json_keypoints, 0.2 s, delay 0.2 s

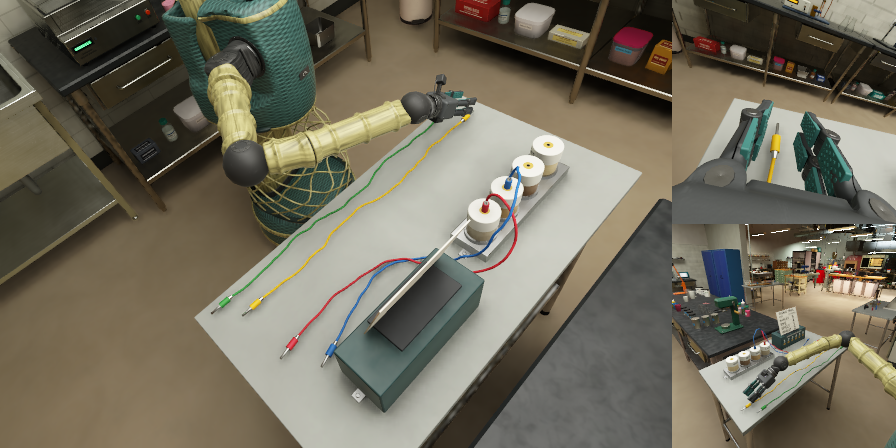R 793 9 77, 31 83 -46, 94 -34 1, 40. Camera 1136 -1063 968, -41 45 -79, 85 51 -15
{"arm": {"points": [755.7, -90.9, 132.5, 764.8, 19.1, 76.7, 820.8, -1.4, 77.4]}}

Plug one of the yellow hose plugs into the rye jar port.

{"arm": {"points": [764.4, -92.3, 102.2, 772.6, 16.8, 47.5, 818.1, 3.1, 47.6]}}
